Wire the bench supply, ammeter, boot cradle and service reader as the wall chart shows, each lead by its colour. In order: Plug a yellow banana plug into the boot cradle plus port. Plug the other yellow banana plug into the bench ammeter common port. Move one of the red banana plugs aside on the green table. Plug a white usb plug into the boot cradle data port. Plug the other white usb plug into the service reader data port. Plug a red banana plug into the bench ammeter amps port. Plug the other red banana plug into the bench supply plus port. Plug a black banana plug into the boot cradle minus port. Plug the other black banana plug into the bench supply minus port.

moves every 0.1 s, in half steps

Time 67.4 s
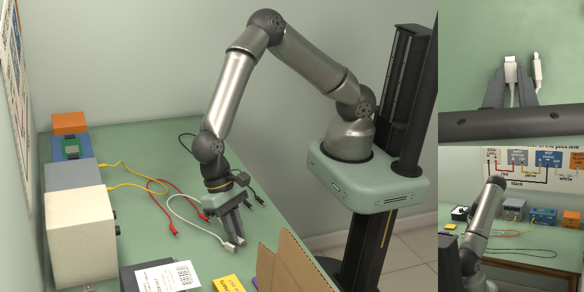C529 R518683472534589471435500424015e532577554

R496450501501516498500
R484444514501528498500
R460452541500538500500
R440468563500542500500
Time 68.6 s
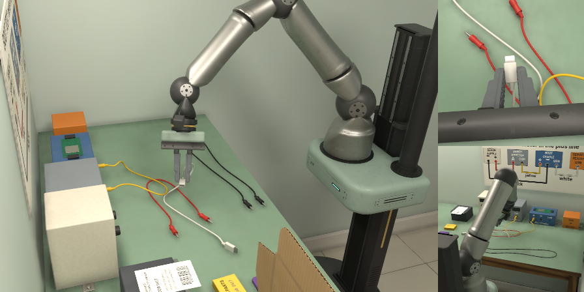C529 R480668511499589455400500503014e542563577

R424498583499546502500
R424502583500546500500
R424504583500546500500
R424504585500546500500
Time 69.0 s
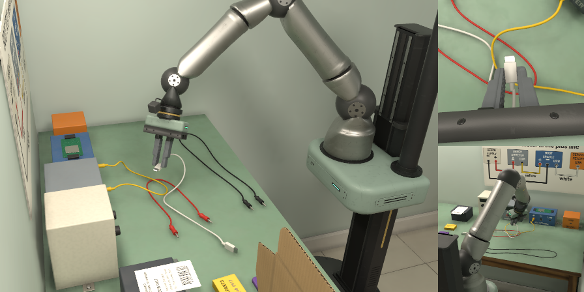C529 R463668529483589457407500537015e542564581

R426506586500546500500
R426508586499548502500
R426506586501548502500
R426508586502548501500
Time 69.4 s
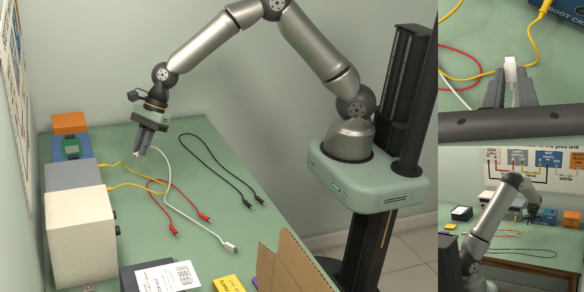C529 R448669545471589464423500564015e538567582

R426508586500548500500
R428510578499544502500
R427512564501540502500
R434516538502534501500
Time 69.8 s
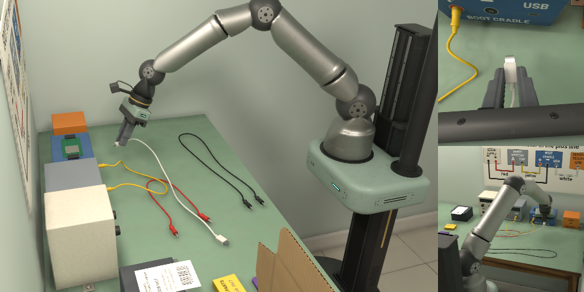C529 R431671563460589477450500587015e531574580

R445518512500524500500
R458516495499514502500
R473512493501508502500
R487506494
